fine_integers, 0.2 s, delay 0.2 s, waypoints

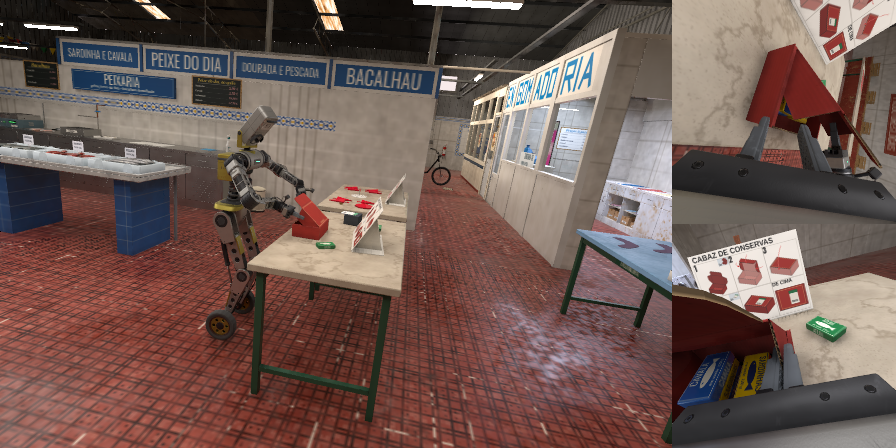R 462 -129 128, 95 -4 -31, -4 -100 2, 3. L 417 157 135, 46 -65 -61, 4 -67 74, 40. Base. Camera 937 -2301 711, -12 96 -26, 98 15 10
46186,-12853,12751,25097,-325,18305,254,41735,15657,13485,22572,2932,5349,4007,0,0,0

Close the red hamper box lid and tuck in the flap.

46133,-12864,12694,25153,-366,18202,412,41688,15179,15727,20335,3919,978,5007,14,-1,7
